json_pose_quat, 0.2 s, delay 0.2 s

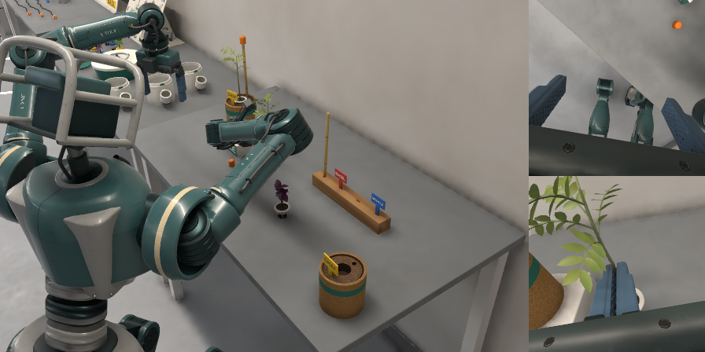R 633 -95 924, 90 -25 -35, -29 -96 -4, 2. L 479 141 1064, 0 0 -100, 0 -100 0, 110. Base. Camera -547 -727 1675, 72 40 -57, 45 -89 -5
{"right": {"position": [0.633, -0.095, 0.924], "rotation": [0.066, 0.810, -0.130, 0.568], "gripper": 0.002}, "left": {"position": [0.479, 0.141, 1.064], "rotation": [0.000, 1.000, 0.000, 0.000], "gripper": 0.110}, "base": [0.000, 0.000, 0.000]}

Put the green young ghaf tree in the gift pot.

{"right": {"position": [0.633, -0.094, 1.013], "rotation": [0.065, 0.810, -0.130, 0.568], "gripper": 0.000}}
